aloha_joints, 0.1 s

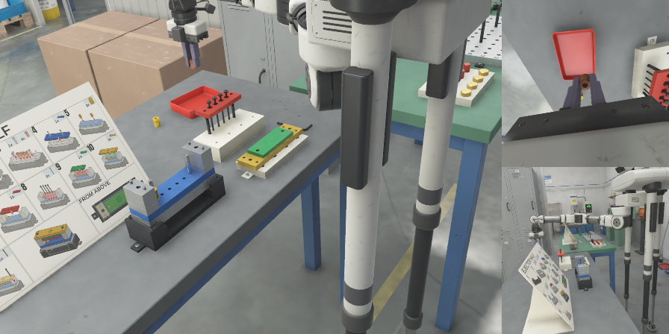R joints 51 94 -88 58 -87 94 -83, 854 -244 154, -1 0 -100, -100 0 1, 17. Torso joints 668. Base. Camera -157 702 698, 55 -62 -56, -79 -61 -10
[0.885, 1.639, -1.542, 1.011, -1.525, 1.637, -1.446, 0.15, 0.668, 0.000, 0.000, 0.000]

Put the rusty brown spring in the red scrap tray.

[0.878, 1.573, -1.581, 0.995, -1.565, 1.561, -1.457, 0.00, 0.668, 0.000, 0.000, 0.000]
